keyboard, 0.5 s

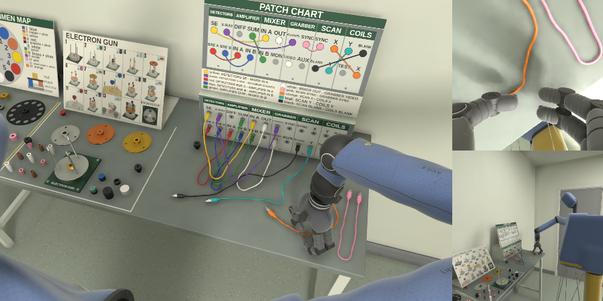R 229 971 512, -5 100 -2, 47 0 -88, 27, tips 0 -25 159, 15 24 160, -15 24 160. Base. Camera 1843, 0 75 66, 100 0 0

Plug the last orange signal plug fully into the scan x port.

> r72 e19 j2 x12 thumb 0 7 1 index 0 -8 1 middle 0 -9 1
